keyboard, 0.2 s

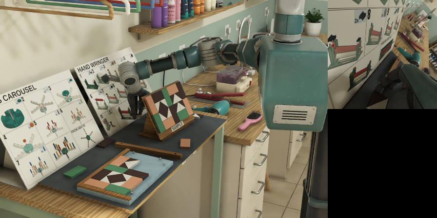R -103 665 1773, 5 100 0, 27 -1 96, 31, tips 14 18 124, 25 64 127, 6 64 125, -10 41 57, -22 41 52. Base. Camera 1609, 0 34 94, 100 -1 0

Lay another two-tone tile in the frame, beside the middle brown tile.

> a22 r6 s29 q7 x15
